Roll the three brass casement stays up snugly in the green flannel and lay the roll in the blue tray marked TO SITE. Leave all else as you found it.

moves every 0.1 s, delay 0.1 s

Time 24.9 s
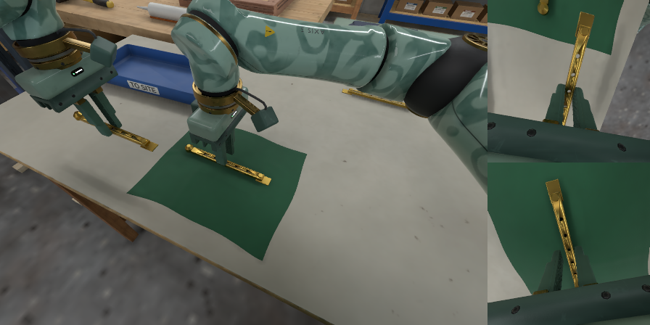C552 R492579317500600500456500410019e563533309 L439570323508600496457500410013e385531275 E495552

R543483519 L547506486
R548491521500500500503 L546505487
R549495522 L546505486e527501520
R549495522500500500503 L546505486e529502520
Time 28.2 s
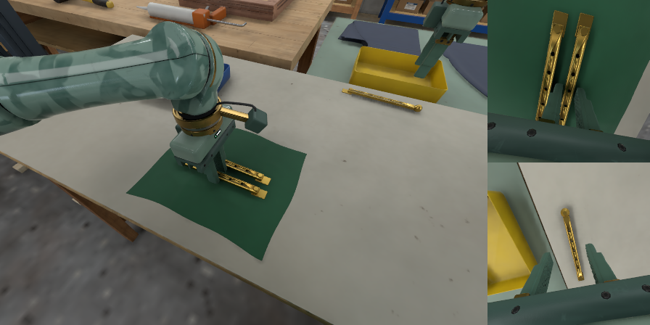C552 R602564368500600500453500412050e602520296 L487586309508600496458500409019e413537294 E495552

R475535510 L482467504500500501500
R480536508 L466475509500500502500
R489534504 L455484511501500502500e470494485
R496530501501500500494 L451492512501500503500e468501483
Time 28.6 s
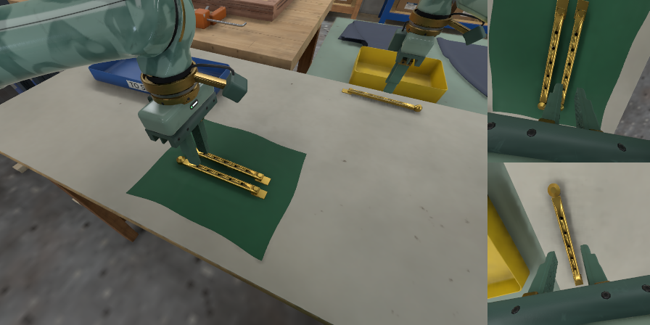C552 R593579371500600500453500412036e598527299 L477574312507600497458500409019e407528291 E495552

R500521499 L450496513501500503500
R501512499500500501486 L449496513501500503500
L449496512501500503500
R499500500500500500484 L450496513502500503500
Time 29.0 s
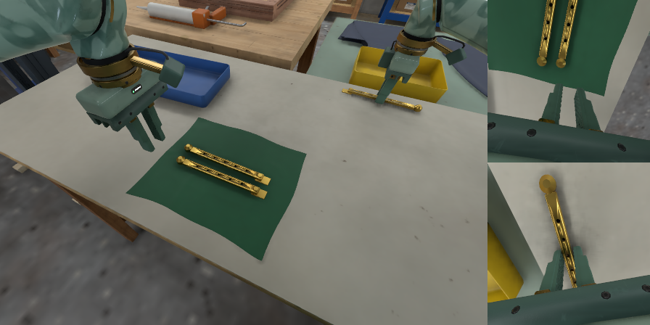C552 R593588371500600500453500412016e599532299 L455572317504600498458500409019e394529283 E495552

R499499500 L455496512502500503500
R499499500 L462497509
L478498505
L492499502500500501500
